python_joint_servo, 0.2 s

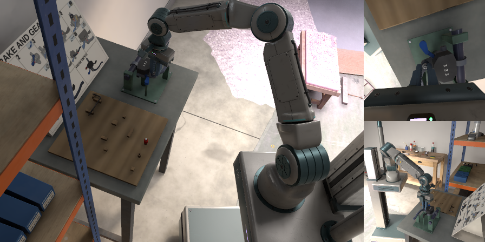R joints 76 52 44 83 -39 60 98, 445 -452 951, 1 -1 -100, 85 -53 1, 12. Torso joints 555. Base. Camera 512 424 1861, -14 -58 -80, -99 4 14
arm.servo_j([1.328, 0.902, 0.766, 1.451, -0.675, 1.052, 1.717])
arm.gripper.move(0.012)
torso.move(0.555)
base.move(0.000, 0.000, 0.000)

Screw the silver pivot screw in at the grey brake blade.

arm.servo_j([1.328, 0.897, 0.768, 1.449, -0.671, 1.062, 1.711])
arm.gripper.move(0.022)
